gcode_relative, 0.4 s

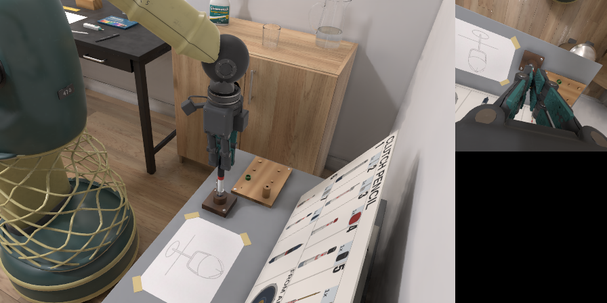R 761 -120 147, 0 0 -100, 0 100 0, 8. Base. Camera 997 -677 642, -29 73 -62, 91 40 4

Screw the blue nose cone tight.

G91 G1 X-0.2 Y-0.2 Z0.0 A0.4 B0.5 C-44.3 S0.0
